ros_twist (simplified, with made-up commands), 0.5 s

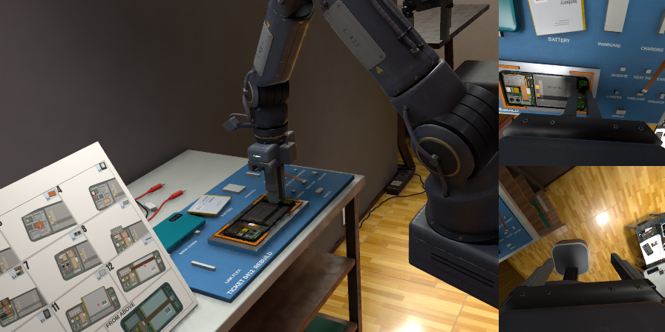R 439 -182 265, 0 0 -100, 0 -100 0, 110. L 429 278 43, 0 0 -100, 39 -92 0, 14. Base. Camera -434 877 557, 78 -49 -39, -57 -82 -10

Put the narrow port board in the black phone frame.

right_twist: {linear: {x: 0.000, y: 0.000, z: 0.000}, angular: {x: 0.00, y: 0.00, z: 0.00}}
right_gripper: {position: 0.110}
left_twist: {linear: {x: 0.000, y: -0.001, z: 0.005}, angular: {x: 0.01, y: -0.01, z: 0.00}}
left_gripper: {position: 0.017}
cmd_vel: {linear: {x: 0.000, y: 0.000}, angular: {z: 0.000}}
